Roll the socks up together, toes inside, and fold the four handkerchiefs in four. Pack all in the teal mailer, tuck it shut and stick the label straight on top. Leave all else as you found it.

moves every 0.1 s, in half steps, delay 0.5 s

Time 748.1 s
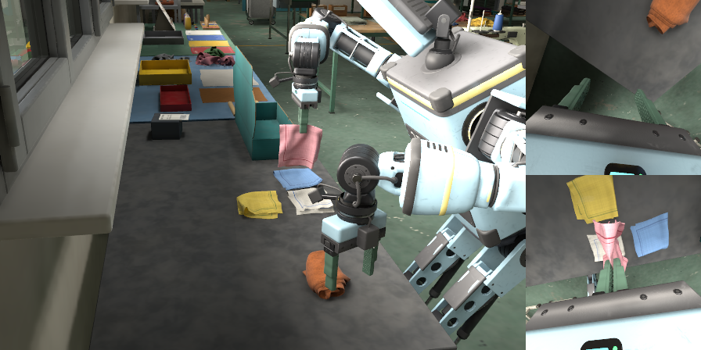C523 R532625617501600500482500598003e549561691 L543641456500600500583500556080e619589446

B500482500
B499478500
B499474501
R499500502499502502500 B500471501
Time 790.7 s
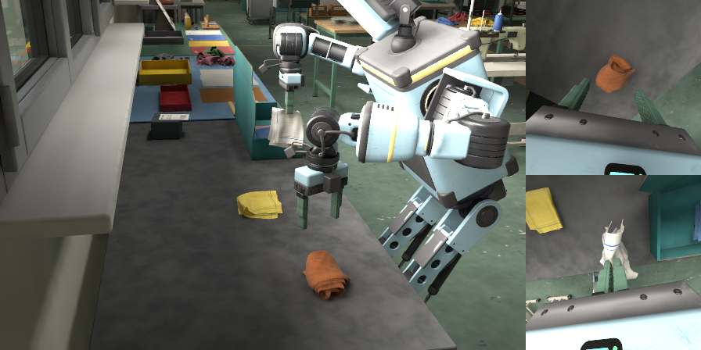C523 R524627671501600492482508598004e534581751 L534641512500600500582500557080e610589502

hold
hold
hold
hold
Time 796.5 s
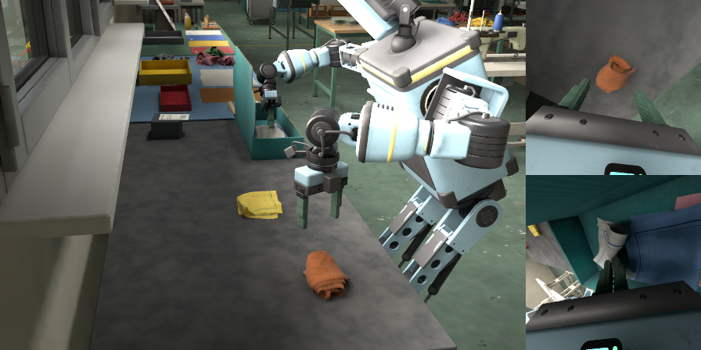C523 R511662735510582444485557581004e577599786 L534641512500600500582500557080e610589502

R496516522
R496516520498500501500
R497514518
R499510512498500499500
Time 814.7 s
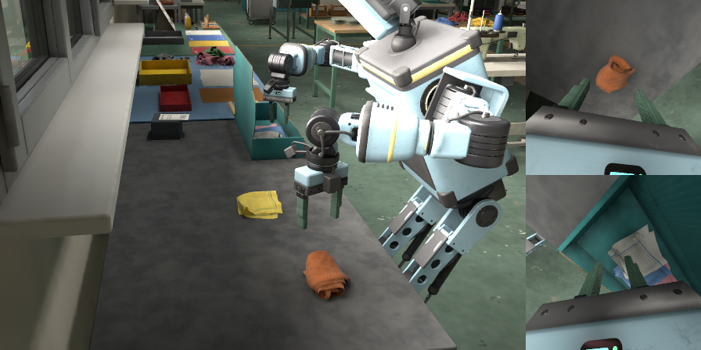C523 R518653721501600500404501529040e565599781 L534641512500600500582500557080e610589502

R498540506502488501500
R499540504500488500500
R500540506499490502500
R500536506500490500500
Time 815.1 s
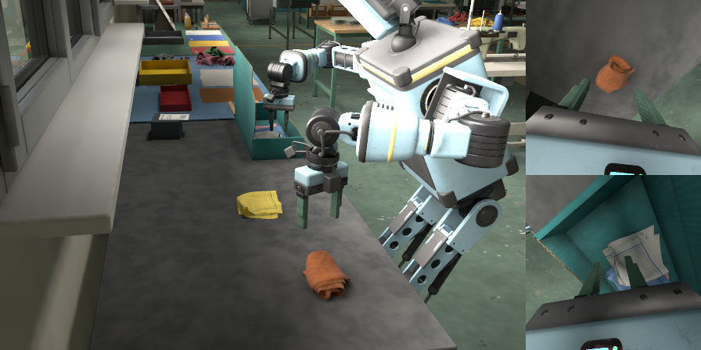C523 R518661725501600500401501515040e568600782 L534641512500600500582500557080e610589502

R501522504500494500500
R500508500
hold
R500500500500500500492
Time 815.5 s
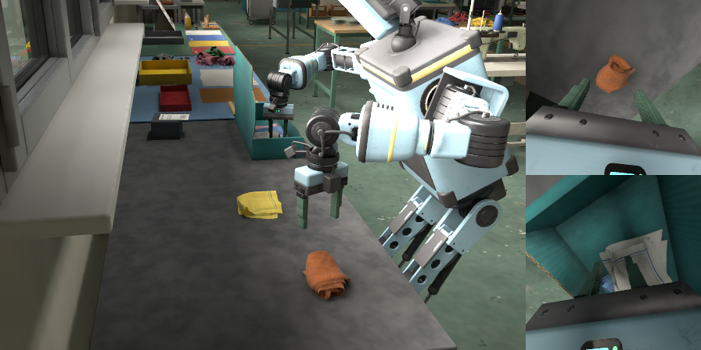C523 R518670726501600500400501506040e567602782 L534641512500600500582500557080e610589502

hold
hold
hold
R500498500500500500492
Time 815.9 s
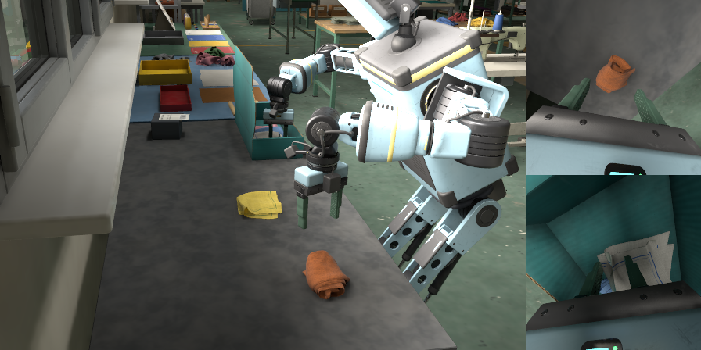C523 R518674727500600500400500503040e568603782 L534641512500600500582500557080e610589502

hold
R500500500
R500500500500500500492
hold
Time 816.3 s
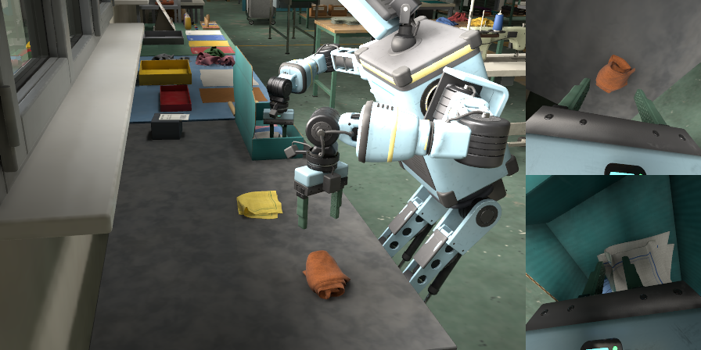C523 R518674727500600500400500503032e568603782 L534641512500600500582500557080e610589502

R500500500500500500492
hold
R500500500500500500503
hold
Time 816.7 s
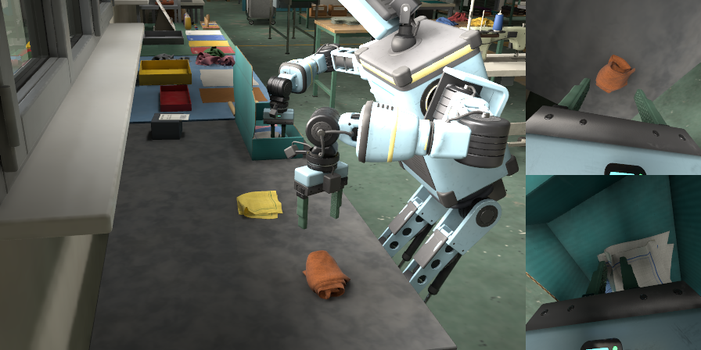C523 R518674727500600500400500503016e568603782 L534641512500600500582500557080e610589502

R500500500500500500495
hold
hold
hold
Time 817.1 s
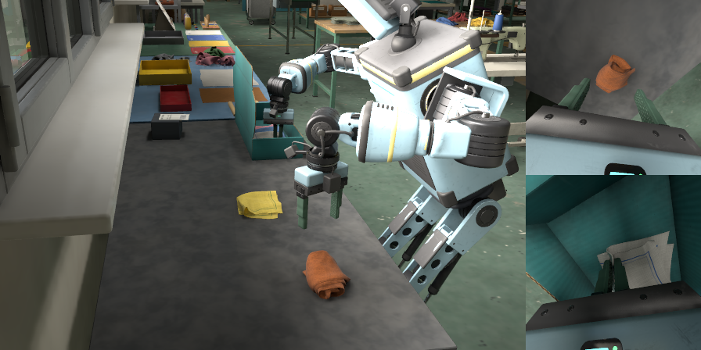C523 R518674727500600500400500503008e568603782 L534641512500600500582500557080e610589502

hold
hold
R498500499
R494500500500502500500
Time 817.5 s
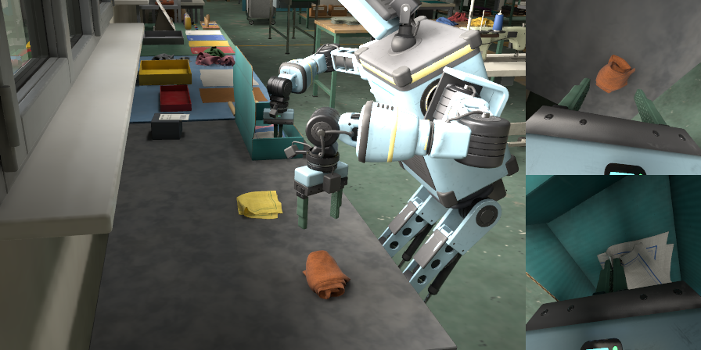C523 R518674727500600500400500503003e568603782 L534641512500600500582500557080e610589502

R487500502500506500500
R482500503500508500500
R482500505500506500500
R484500506500506500500
R484500506500508500500
R484500504500508500500
R484500504500506500510
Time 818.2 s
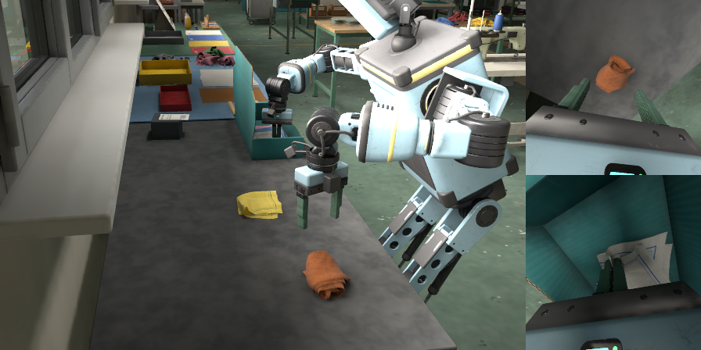C523 R516674727501600500400501506003e566604781 L534641512500600500582500557080e610589502

R489500503500504500506
hold
hold
R500500500499500502510
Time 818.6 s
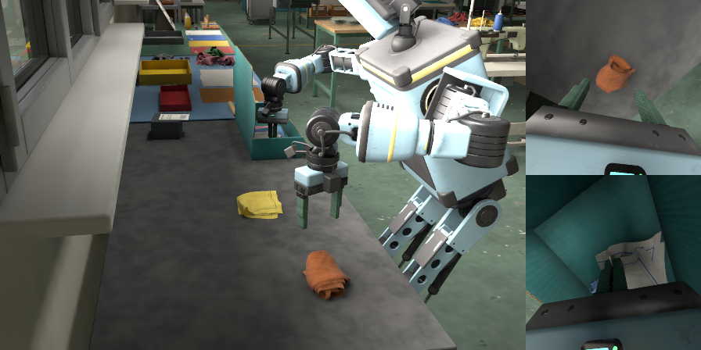C523 R512674728501600500401501511003e565604781 L534641512500600500582500557080e610589502

hold
hold
hold
hold
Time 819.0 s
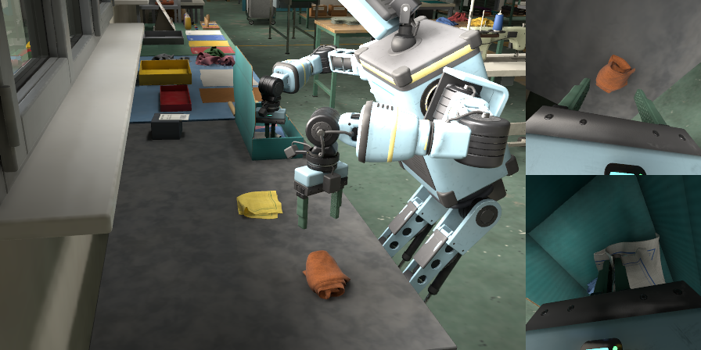C523 R511674728501600500401501513007e564604780 L534641512500600500582500557080e610589502

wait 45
R500500500500500500508
hold
hold
hold
hold
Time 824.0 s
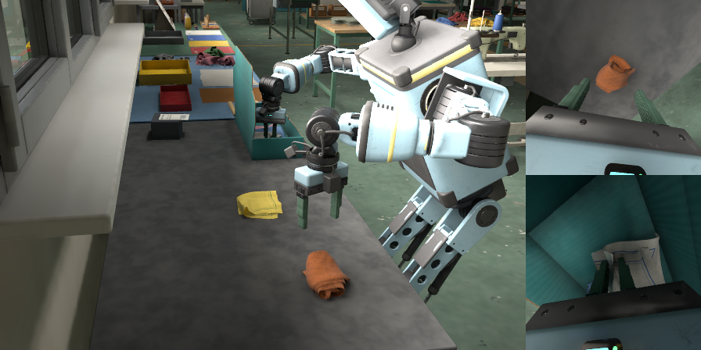C523 R511674728500600500401500513017e565604780 L534641512500600500582500557080e610589502

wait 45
R500496500
R498476499
R496452499
R494442498
R494444498501500498493e498482501
R492454498501498498500
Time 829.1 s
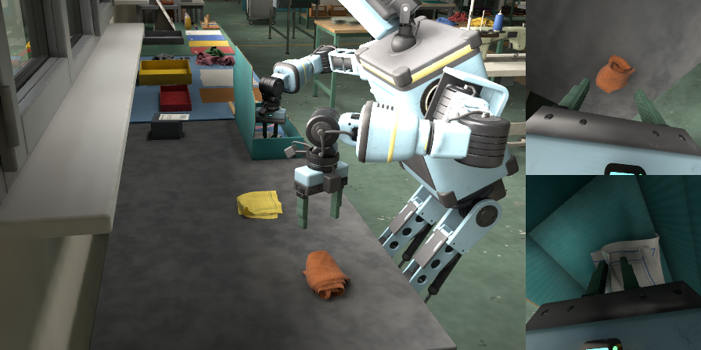C523 R511674728500600500401500513025e565604780 L534641512500600500582500557080e610589502

R492466500500496500492
R492472500500494500500
R494474498
R494484498500498500500
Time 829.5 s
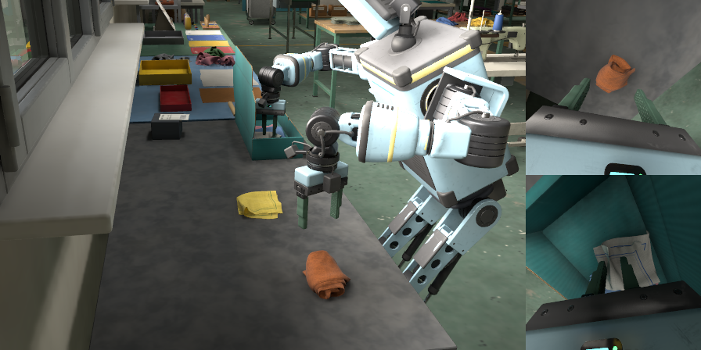C523 R510664728500600500401500513025e565602781 L534641512500600500582500557080e610589502

hold
R500500500
hold
hold
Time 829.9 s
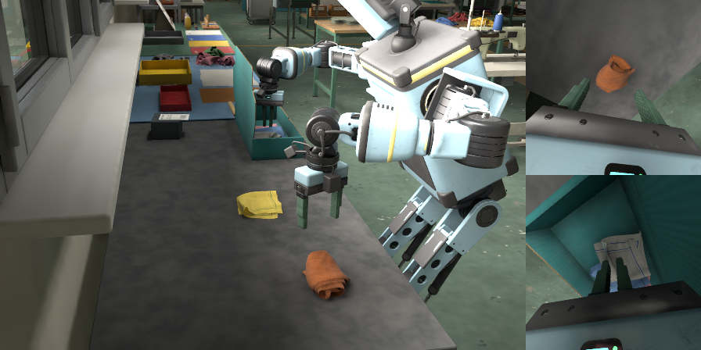C523 R508656728501600500400501510012e563600780 L534641512500600500582500557080e610589502

hold
R500500506500514500503
R502500513500526500505
R502500515500532500500
R502500513500532500503
R502502515500532500500
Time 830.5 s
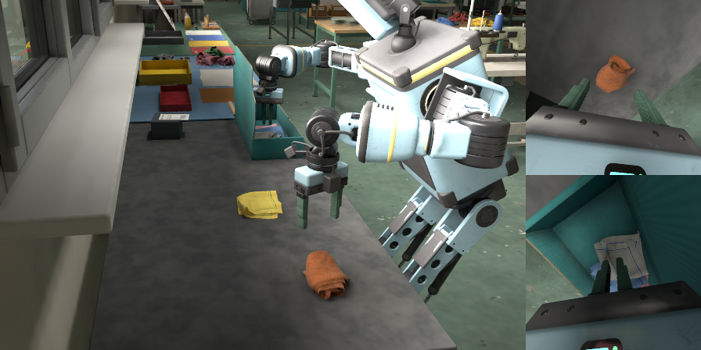C523 R508655728500600500400500509012e563600780 L534641512500600500582500557080e610589502

R502502515500532500500
R502500515500532500500
R502500513500532500505
R502500513500532500500
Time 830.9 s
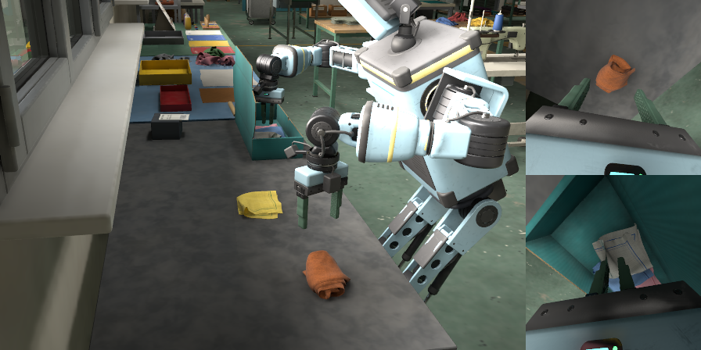C523 R508655730500600500404500528020e565600781 L534641512500600500582500557080e610589502

R502500513500532500503
R504500516500532500500
R504500516500532500500
R502500513500532500500
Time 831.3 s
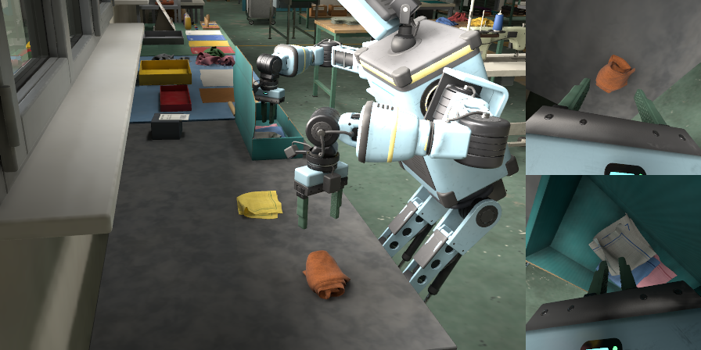C523 R509655734500600500415500553025e567599782 L534641512500600500582500557080e610589502

R502502513500532500504
R500506513500530500500
R500510513500530500500
R500512513500530500500
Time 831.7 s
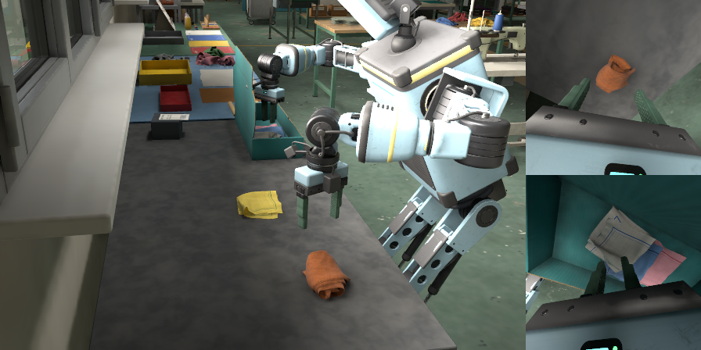C523 R509655737500600500429500570028e569599783 L534641512500600500582500557080e610589502

R500512513500530500500
R500512513500528500500
R500512513500528500504
R500512513500530500500
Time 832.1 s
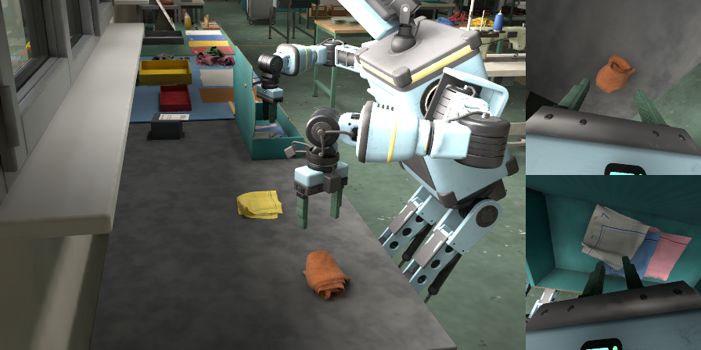C523 R509656739500600500447500585032e571599784 L534641512500600500582500557080e610589502

R501512511500530500500
R501512511500530500500
R500512513500530500503
R500512513500528500500
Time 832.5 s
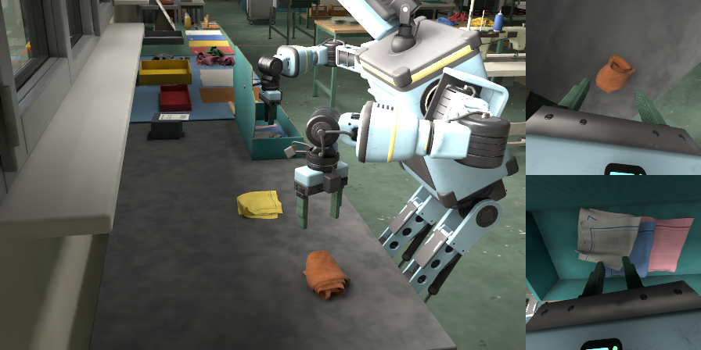C523 R510659742500600500470500595036e573599785 L534641512500600500582500557080e610589502

R499512512500528500500
R499512512500530500500
R501514511500528500500
R502520507500516500500
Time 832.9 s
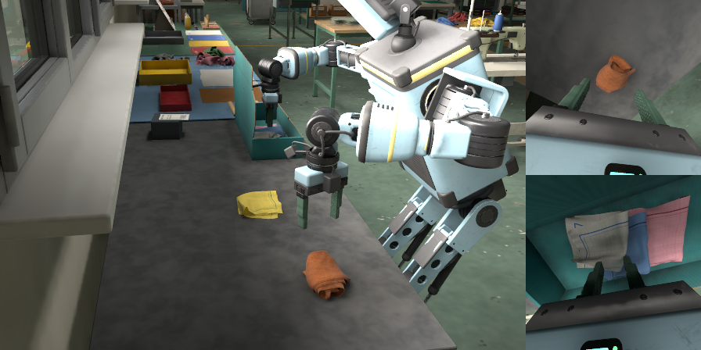C523 R510661745501600500490500599039e574599785 L534641512500600500582500557080e610589502

R499526502
R500530500
R500532500
R500530500
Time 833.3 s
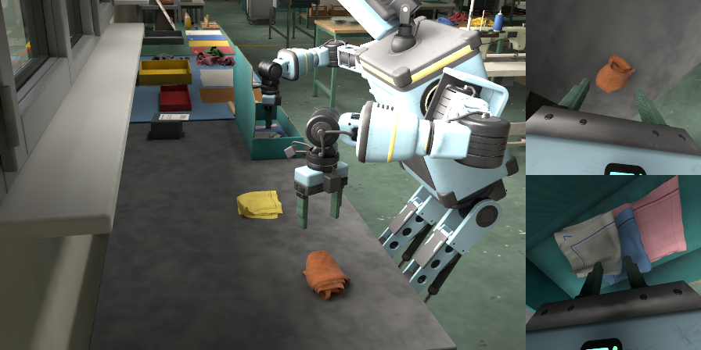C523 R510664748501600500514500599039e575600785 L534641512500600500582500557080e610589502

R500528500
R500518500
hold
hold
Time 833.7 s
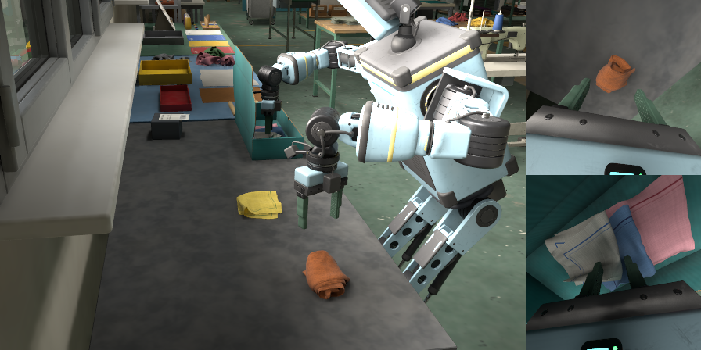C523 R510671748501600500516500599039e574601785 L534641512500600500582500557080e610589502

R500500500500500500496
hold
hold
hold
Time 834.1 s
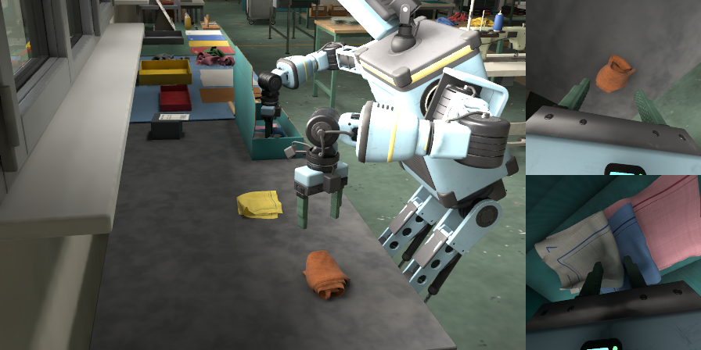C523 R510675748501600500516500599039e573602785 L534641512500600500582500557080e610589502

R500500500500500500494
hold
R500500500500500500497
hold
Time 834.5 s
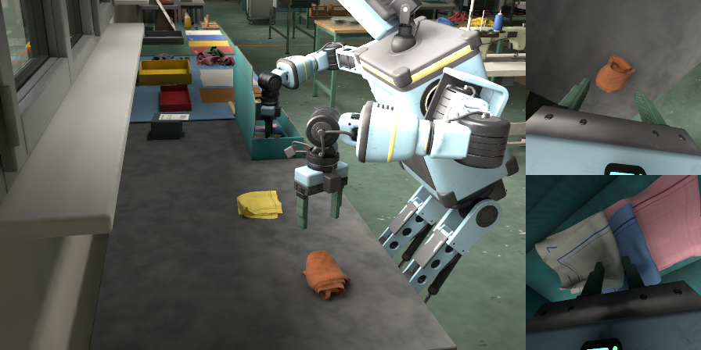C523 R510675748501600500516500599035e573602785 L534641512500600500582500557080e610589502

R502500501500500500496
hold
R500500500
hold
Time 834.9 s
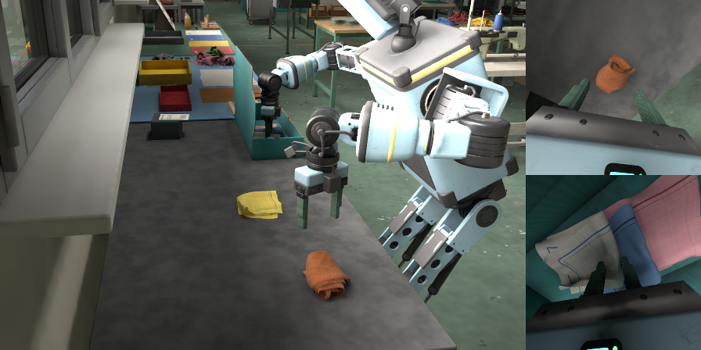C523 R510675748501600500516500599026e573602785 L534641512500600500582500557080e610589502

R500500500500500500493
hold
hold
hold
R500500500500500500495
